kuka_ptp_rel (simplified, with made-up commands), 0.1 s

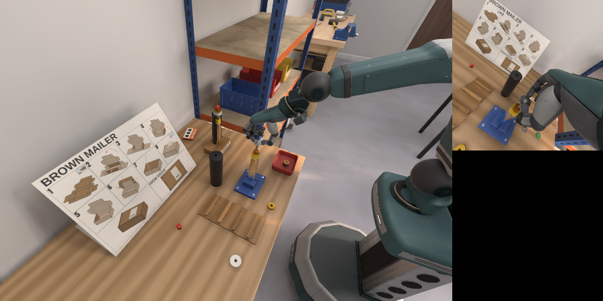R joints -8 8 104 30 17, 598 98 1000, 1 18 -98, 99 -10 -1, 10, tips 17 28 107, 18 64 108, 6 43 68. Torso joints 486. Base. Camera 526 598 1440, 24 -68 -70, -93 -36 3

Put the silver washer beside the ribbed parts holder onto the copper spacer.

PTP_REL {A1 0.01, A2 0.46, A3 0.97, A4 -1.44, A5 -0.01}
GRIP(7.4)
